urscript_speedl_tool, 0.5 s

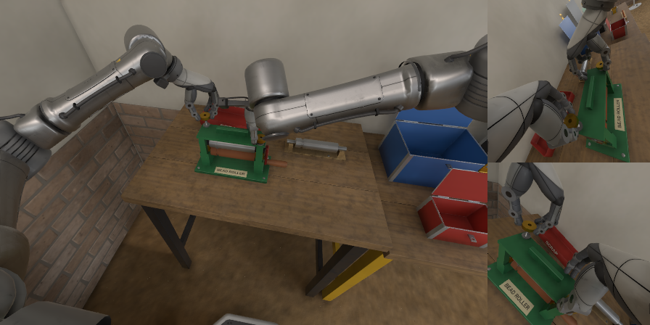R 26 406 493, 0 100 0, -1 0 100, 50, tips 13 15 134, 25 81 135, 7 81 135, -11 44 71. L -118 388 550, 0 100 0, -89 0 -46, 24, tips 15 -29 134, 26 -69 135, 7 -69 135, -11 -64 132. Base. Head 9 47. Camera 573, 0 74 67, 100 0 0

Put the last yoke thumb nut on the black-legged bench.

speedl(in_tool([-0.019, -0.009, -0.001, 0.00, 0.00, 0.00]), a=5) # right
rq_move(170) # right
set_thumb([0.002, 0.015, 0.000]) # right
set_index([0.000, 0.000, 0.000]) # right
set_middle([0.000, 0.000, 0.000]) # right
set_ring([0.000, 0.000, 0.000]) # right
speedl(in_tool([0.001, 0.000, 0.000, 0.00, 0.00, 0.00]), a=5) # left
rq_move(232) # left
set_thumb([0.002, 0.000, 0.000]) # left
set_index([0.000, 0.000, 0.000]) # left
set_middle([0.000, 0.000, 0.000]) # left
set_ring([0.000, 0.000, 0.000]) # left
set_base([0.000, 0.000, 0.000])
set_head([0.00, 0.00])
